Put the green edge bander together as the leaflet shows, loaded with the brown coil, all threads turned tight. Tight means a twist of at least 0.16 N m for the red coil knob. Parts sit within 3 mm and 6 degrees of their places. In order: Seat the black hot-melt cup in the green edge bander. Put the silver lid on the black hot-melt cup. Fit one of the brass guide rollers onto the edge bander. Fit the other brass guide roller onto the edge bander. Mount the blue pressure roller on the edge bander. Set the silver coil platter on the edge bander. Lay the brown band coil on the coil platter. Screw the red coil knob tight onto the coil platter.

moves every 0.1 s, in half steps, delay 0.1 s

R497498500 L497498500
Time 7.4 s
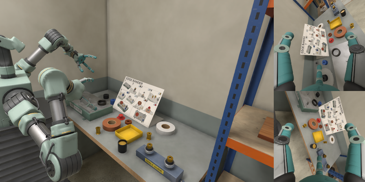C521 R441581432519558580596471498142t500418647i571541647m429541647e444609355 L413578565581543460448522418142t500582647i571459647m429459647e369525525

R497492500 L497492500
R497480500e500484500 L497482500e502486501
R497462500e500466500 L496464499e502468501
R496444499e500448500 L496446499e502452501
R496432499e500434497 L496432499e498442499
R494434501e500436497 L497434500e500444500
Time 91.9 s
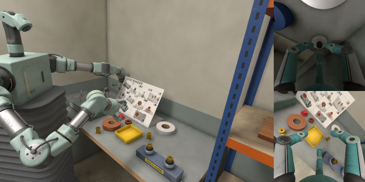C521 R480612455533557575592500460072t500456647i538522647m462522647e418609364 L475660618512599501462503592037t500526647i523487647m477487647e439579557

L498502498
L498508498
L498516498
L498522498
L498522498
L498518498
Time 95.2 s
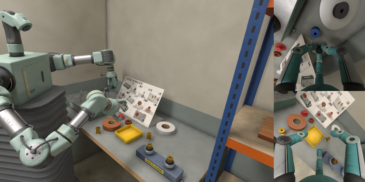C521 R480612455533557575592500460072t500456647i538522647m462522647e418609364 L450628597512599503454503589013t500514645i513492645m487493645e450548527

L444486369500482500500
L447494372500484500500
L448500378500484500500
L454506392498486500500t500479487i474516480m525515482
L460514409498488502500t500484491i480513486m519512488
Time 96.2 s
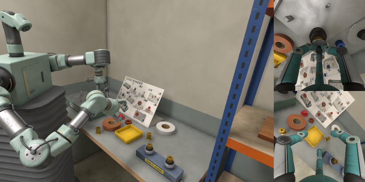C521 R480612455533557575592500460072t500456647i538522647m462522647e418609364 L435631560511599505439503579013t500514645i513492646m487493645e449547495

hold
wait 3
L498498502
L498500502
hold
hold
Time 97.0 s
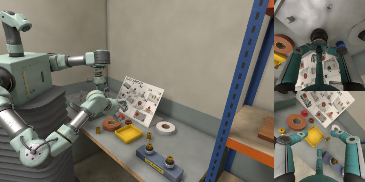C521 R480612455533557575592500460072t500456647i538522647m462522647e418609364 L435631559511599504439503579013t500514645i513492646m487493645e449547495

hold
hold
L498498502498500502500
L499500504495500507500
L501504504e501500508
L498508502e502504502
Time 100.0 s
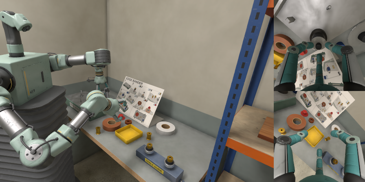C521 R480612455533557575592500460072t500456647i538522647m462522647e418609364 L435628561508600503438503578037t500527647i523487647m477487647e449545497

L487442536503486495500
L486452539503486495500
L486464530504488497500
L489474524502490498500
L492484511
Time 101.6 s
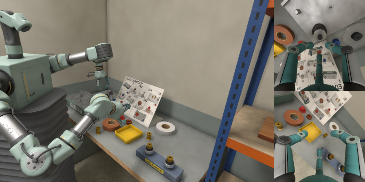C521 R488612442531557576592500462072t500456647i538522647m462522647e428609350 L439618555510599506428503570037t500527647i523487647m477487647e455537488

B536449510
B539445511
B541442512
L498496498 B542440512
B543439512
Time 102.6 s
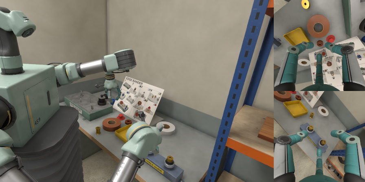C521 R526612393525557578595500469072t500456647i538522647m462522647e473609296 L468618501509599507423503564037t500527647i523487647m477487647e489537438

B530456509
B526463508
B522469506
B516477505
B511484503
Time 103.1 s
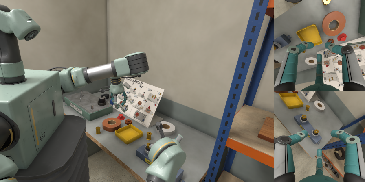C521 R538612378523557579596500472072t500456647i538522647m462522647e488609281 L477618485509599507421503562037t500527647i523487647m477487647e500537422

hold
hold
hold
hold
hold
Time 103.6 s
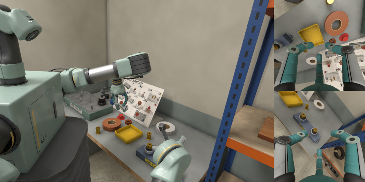C521 R538611378523557579596500472072t500456647i538522647m462522647e489609279 L477618484510599507421503562037t500527647i523487647m477487647e501537421

hold
hold
hold
hold
hold
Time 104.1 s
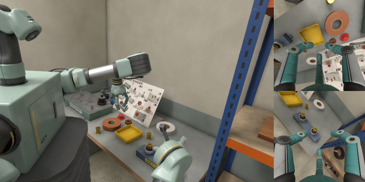C521 R539612377523557579596500472072t500456647i538522647m462522647e489609279 L478618484509599507421503562037t500527647i523487647m477487647e501537420

hold
hold
hold
L508504496500504500500t500505500i505497500m495497500
L520514494500506502500
L538526491498512502500
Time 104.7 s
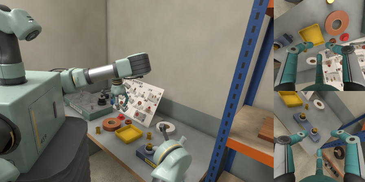C521 R539612377523557579596500472072t500456647i538522647m462522647e489609279 L479619483509599507422503563044t500530647i526485647m474485647e502538420

L554538489498516502500t500502500
L574550485496522504500
L590560482496526504500
L602570478496530506500
L610574478498534506500
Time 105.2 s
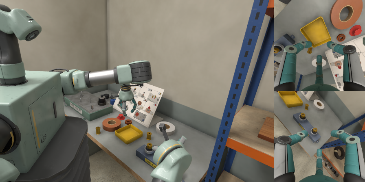C521 R539612377523557579596500472072t500456647i538522647m462522647e489609279 L494630480507600503433502574048t500532647i528484647m473484647e504547414

L612576476498534506500
L612576476498534506500
L608576476498532506500
L602572478498530506500
L584566482498526504500e502552514
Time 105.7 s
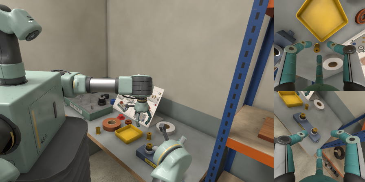C521 R539612377523557579596500472072t500456647i538522647m462522647e489609279 L517646476501600501452500588048t500532647i528484647m473484647e505561411

L564560487498520502500
L542550491500514500500
L526536493500508500500
L512522496
hold
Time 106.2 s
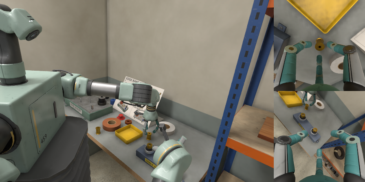C521 R539612377523557579596500472072t500456647i538522647m462522647e489609279 L527656474500600500461500592048t500532647i528484647m473484647e505568414

hold
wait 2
L498502500
L498508500
L498518500
L498524500
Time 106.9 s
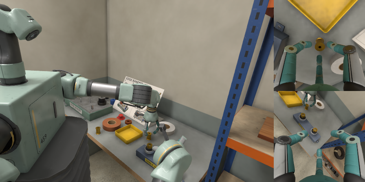C521 R539612377523557579596500472072t500456647i538522647m462522647e489609279 L527658474500600500461500592048t500532647i528484647m473484647e505569414

L500528502
L500528502
L498524502
L498518500
L498508500
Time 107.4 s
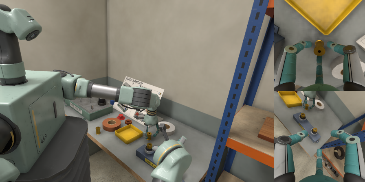C521 R539612377523557579596500472072t500456647i538522647m462522647e489609279 L528664474500600500461500592048t500532647i528484647m473484647e505574415

hold
hold
L496498500
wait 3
Lt500495500i496503500m504502500
Lt500487500i489506500m510506500
Lt500487500i489506500m510506500
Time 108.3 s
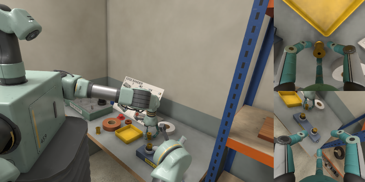C521 R539612377523557579596500472072t500456647i538522647m462522647e489609279 L528665474500600500461500592044t500529647i526485647m474485647e504574415

Lt500487500i489507500m511506500
Lt500494500i494503500m507504500
Lt500500499i499501499
Lt500493496i491506495m507505496
Lt500487493i484510490m514508491
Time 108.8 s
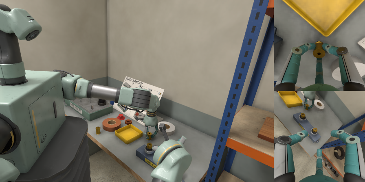C521 R539612377523557579596500472072t500456647i538522647m462522647e489609279 L527665474500600500461500592023t500519647i518490648m484490648e504574415

L498496500t500486494i483509491m514508491
L498484500
L498468500
L496446500i485510492
L490430504
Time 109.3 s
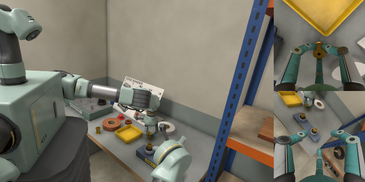C521 R539612377523557579596500472072t500456647i538522647m462522647e489609279 L527663474500600500461500592020t500517646i516490647m484491646e505572415

L470420519500494500500t500487494i484510491m515509491
L447422537500488500500t500485493i482511490m517510490
L419434560500480500500t500484492i480512488m519511489
L403448574500476500500t500483492i479513488e501466552
L392460580500472500500m519512488e497472566
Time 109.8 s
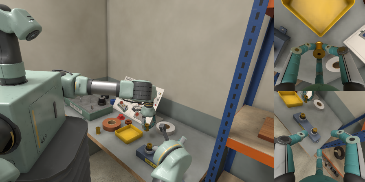C521 R539612377523557579596500472072t500456647i538522647m462522647e489608279 L519649481500600500455500589020t500517646i516490647m484491646e505563418

L390464582500472500500e495472576
L388468582500472500500
L390464580500472500500
L390462580500472500500
L390464580500472500500
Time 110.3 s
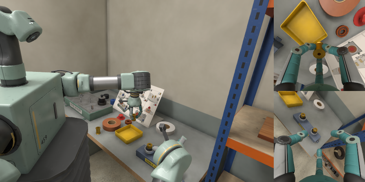C521 R539612377523557579596500472072t500456647i538522647m462522647e490609279 L497642498500600500438500578020t500517647i516491647m484491646e504557435

L388464580500474502500
L390466580500474500500
L390464580500472500500
L390464580502472500500
L390464580502472502500
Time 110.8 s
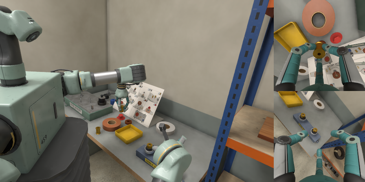C521 R539612378523557579596500472072t500456647i538522647m462522647e490609279 L474635515500600500424501565020t500517647i516491647m484491646e497554455

L388464580502472502500
L390464580500472500500
L388464580500472500500
L390464580500472500500
L390466580500472500500
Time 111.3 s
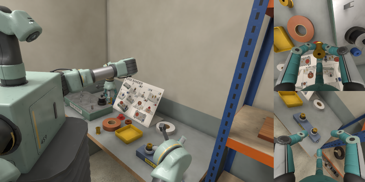C521 R539612378523557579596500472072t500456647i538522647m462522647e490609279 L452629532500600500412500548020t500517647i516491647m484491646e484551476

L390468580502472500500
L388474580502472500500
L388488580502472500500
L390502578500472500500
L395520576500474500500
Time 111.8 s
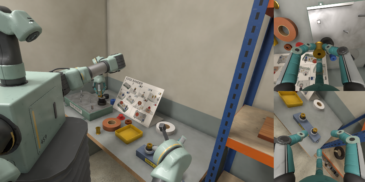C521 R539612377523557579596500472072t500456647i538522647m462522647e490609279 L429625549500600500404500530020t500517647i516491647m484491646e464551494

L403532568502476500500
L421540556502482500500
L439542541502486500500e425532539
L459538529502490500500e444522525
L472528519502492500500e460520519
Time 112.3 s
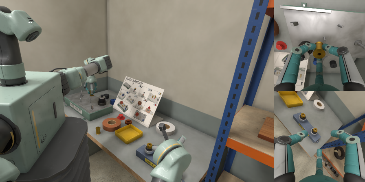C521 R539612378523557579596500472072t500456647i538522647m462522647e489609279 L412632562500600499401500515020t500517647i516491647m484491646e446558504

L484516508e478512510
hold
hold
hold
hold
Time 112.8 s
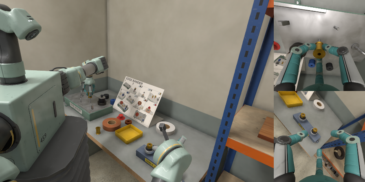C521 R539612378523557579596500472072t500456647i538522647m462522647e489609279 L410636564500600500401500513020t500517647i516491647m484491646e443559505

hold
hold
hold
L498496496
L498496494
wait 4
L498496496
L496498494
L496502494500500502500
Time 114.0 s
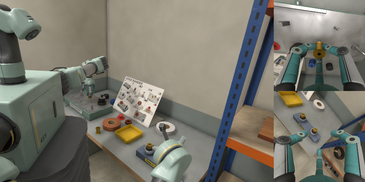C521 R539612378523557579596500472072t500456647i538522647m462522647e489609279 L410636564500600500401500513020t500517647i516491647m484491646e444559505

L496506496
L498508496
L498510498
L498510498
L498510498
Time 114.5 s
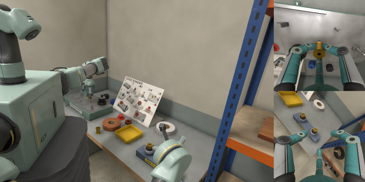C521 R539612378523557579596500472072t500456647i538522647m462522647e489609279 L409638563499600500401499513020t500517647i516491647m484491646e444560505

L498510496
L498508496
L498508496
L498508498
L498510498
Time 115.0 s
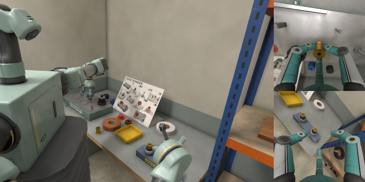C521 R539612378523557579596500472072t500456647i538522647m462522647e489609279 L409641563499600500401499513020t500517647i516491647m484491646e444562505

L498510498
L498510498
L498508498
L498508498
L498508496
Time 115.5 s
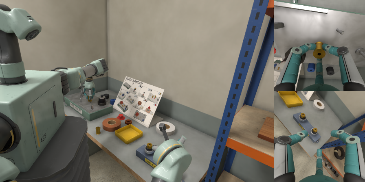C521 R539612378523557579596500472072t500456647i538522647m462522647e489609279 L409644563499600500401499513020t500517647i516491647m484491646e443563506

L498508496
L498508498
L498510498
L498510498
hold
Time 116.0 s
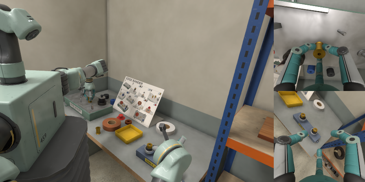C521 R539612378523557579596500472072t500456647i538522647m462522647e489609279 L409647563499600500401499513020t500517647i516491647m484491646e442565506

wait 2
L498498496t500487494i485510491m516509491
Lt500496499i495503498m506503498
Lt500501500i501500500m499500500
Lt500502500i502499500m498499500
Lt500503500i503499500m498499500
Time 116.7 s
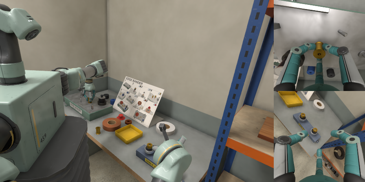C521 R539612377523557579596500472072t500456647i538522647m462522647e489609279 L409648563499600500401499513024t500519647i517490647m482490647e442565506

Lt500504500i503498500m497498500
Lt500512500i509495500m490494500
Li509495500m491495500
hold
hold
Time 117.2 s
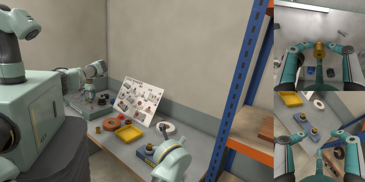C521 R539612378523557579596500472072t500456647i538522647m462522647e489609279 L409648563499600500401499513046t500531647i527485647m473485647e442565506

hold
hold
L498494498
L498484498
L498470498
L500450498
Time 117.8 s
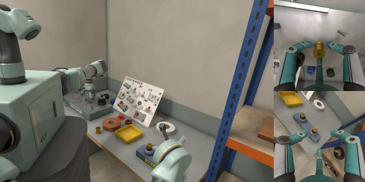C521 R539612378523557579596500472072t500456647i538522647m462522647e489609279 L409646563499600500401499513048t500532647i528484647m472484647e443564506

L500434494
L507424474500492498500
L517424450500482498500
L532444417500470498500
L544470393500460500500
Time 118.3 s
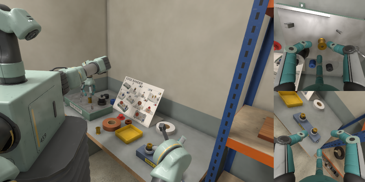C521 R539612378523557579596500472072t500456647i538522647m462522647e489609279 L412633557500600500400500505048t500532647i528484647m472484647e451556502

L550492377500454500500
L552502373498452500500
L549506371498452500500
L549508371498454500500
L550516373500454500500
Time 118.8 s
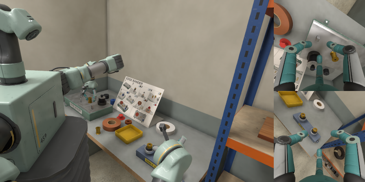C521 R539612377523557579596500472072t500456647i538522647m462522647e489609279 L423633532500600500404500472048t500532647i528484647m472484647e472551488

L550526375498454500500
L548540377498454500500
L546548381498456500500e559498433
L546552381500456500500
L546552383500458500500
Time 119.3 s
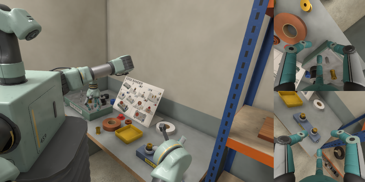C521 R539612377523557579596500472072t500456647i538522647m462522647e489609279 L433641507500600500418500443048t500532647i528484647m472484647e485550474

L544550387500458498500
L540548397500462498500
L530546413500468500500
L523546434498476500500
L515540454498484500500
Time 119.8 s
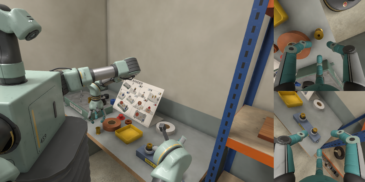C521 R539612377523557579596500472072t500456647i538522647m462522647e489609279 L441652487500600501435500424048t500532647i528484647m472484647e493553464

L511532470500488498500
L506518482500494500500
hold
hold
hold
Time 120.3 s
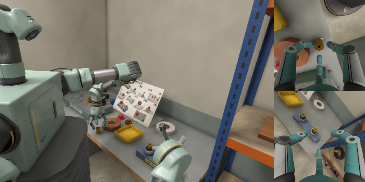C521 R539612377523557579596500472072t500456647i538522647m462522647e489609279 L443656483500600500439500421048t500532647i528484647m472484647e494556462

hold
hold
hold
L498498502
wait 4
L498502498
L498508498
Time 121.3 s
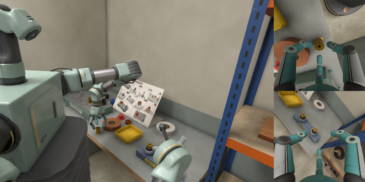C521 R539612377523557579596500472072t500456647i538522647m462522647e489609279 L443657484500600500439500421048t500532647i528484647m472484647e494556462

L498518498
L498526498
L498532496
L498530496
L498526496
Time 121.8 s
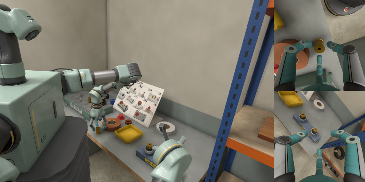C521 R539612377523557579596500472072t500456647i538522647m462522647e489609279 L443661484500600500439500421048t500532647i528484647m472484647e494561463

L498518498
hold
hold
hold
hold
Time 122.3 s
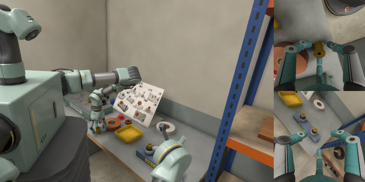C521 R539612377523557579596500472072t500456647i538522647m462522647e489609279 L443665484500600500439500421048t500532647i528484647m472484647e494563463

Lt500491500i492505500m508504500
Lt500487500i489506500m511506500
Lt500487500i489506500m511506500
Lt500491499i489506499m511506499
Lt500494499i494503499m505503499
L498498500t500496498i496503498m504502498
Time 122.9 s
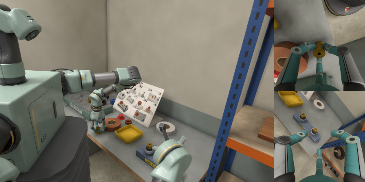C521 R539612377523557579596500472072t500456647i538522647m462522647e489609279 L443665484500600500439500421022t500518647i517490648m483490647e494563463

Lt500490495i489507493m511506494
Lt500484492i481511488m518511489
L498492498t500482491i479513487m520512487
L498482498m520512488
L498464498i481513488
L498448496m519512489
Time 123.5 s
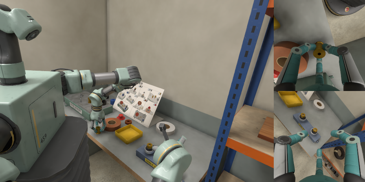C521 R539612378523557579596500472072t500456647i538522647m462522647e489609279 L443664484500600500439500421020t500517647i515490646m484491646e494562463

L502430504
L508420520
L517412542
L523408560
L527404567
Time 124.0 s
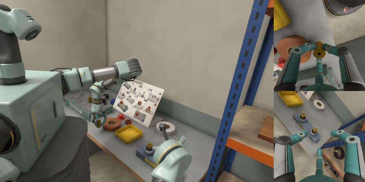C521 R539612377523557579596500472072t500456647i538522647m462522647e489609279 L445650488500600500439500421020t500517647i516490646m485491646e493547461

L525398566
L519394552
L509394530
L500402506
L494416488
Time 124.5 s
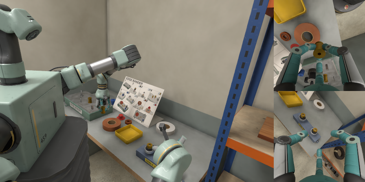C521 R539612378523557579596500472072t500456647i538522647m462522647e489609279 L449629499500600500439500421020t500517647i516490646m485491646e490531457

L490436480
L490454480
L492470484
hold
hold
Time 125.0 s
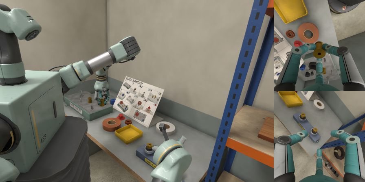C521 R539612377523557579596500472072t500456647i538522647m462522647e489609279 L448618496500600500439500421020t500517647i516490646m485491646e490524452

hold
hold
hold
L496496498i481514488m518513488
hold
L496496496
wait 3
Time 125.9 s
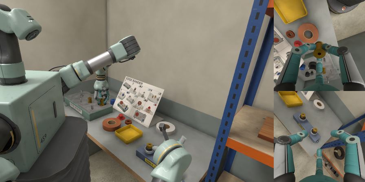C521 R539612378523557579596500472072t500456647i538522647m462522647e489609279 L448618496500600500439500421020t500517647i516491646m485491646e489524452

B500501501
B501505508
B502513520
B503523536
B504533551
